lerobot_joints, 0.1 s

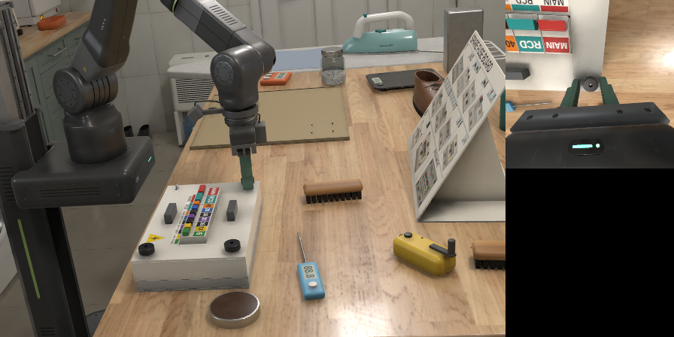R joints 32 44 80 0 56 141, 482 -339 936, 0 0 -100, -12 99 0, 35. Torso joints 481. Base. Camera 652 -1546 1460, -12 92 -38, 99 9 -10
{"j1.pos": 31.8, "j2.pos": 44.4, "j3.pos": 79.5, "j4.pos": 0.1, "j5.pos": 56.1, "j6.pos": 141.2, "grip.pos": 32, "t1.pos": 480.7, "forward.pos": 0.0, "left.pos": 0.0, "turn_left.pos": 0.0}

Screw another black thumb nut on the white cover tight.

{"j1.pos": 31.8, "j2.pos": 44.4, "j3.pos": 79.6, "j4.pos": 0.0, "j5.pos": 56.1, "j6.pos": 115.9, "grip.pos": 32, "t1.pos": 480.7, "forward.pos": 0.0, "left.pos": 0.2, "turn_left.pos": 0.0}
